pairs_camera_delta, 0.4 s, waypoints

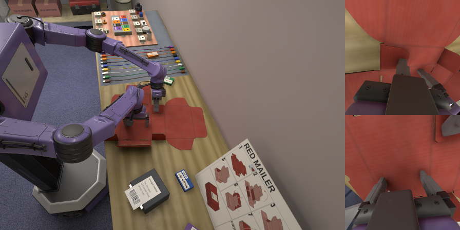R -182 48 979, -9 61 79, 99 1 11, 94. L -88 -32 1040, -6 88 48, 10 48 -87, 0. Base. Camera 832, 9 -61 -79

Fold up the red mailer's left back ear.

R: position x=-2 y=+7 z=+9 rotation rx=-0.1 ry=-0.2 rz=+0.3 grip=+1 | L: position x=-6 y=-69 z=+14 rotation rx=+2.9 ry=+0.0 rz=+0.3 grip=+1 | base forward=+0 left=+0 turn_left=+0.0
